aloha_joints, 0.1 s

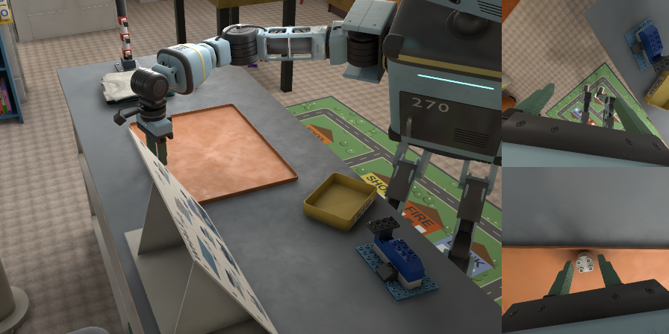R joints 104 77 -73 66 88 -86 13, 473 -664 27, 1 1 -100, -43 -90 -1, 45. L joints 151 48 -93 117 -66 97 -110, 428 204 235, 0 0 -100, 0 -100 0, 110. Torso joints 309. Base. Camera 1421 111 780, -74 -39 -55, -46 89 0
[2.637, 0.840, -1.632, 2.041, -1.146, 1.690, -1.924, 1.00, 1.814, 1.351, -1.278, 1.144, 1.530, -1.495, 0.227, 0.41, 0.309, 0.000, 0.000, 0.000]

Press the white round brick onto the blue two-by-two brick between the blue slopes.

[2.637, 0.840, -1.632, 2.041, -1.146, 1.690, -1.924, 1.00, 1.814, 1.351, -1.278, 1.144, 1.530, -1.495, 0.227, 0.05, 0.309, 0.000, 0.000, 0.000]
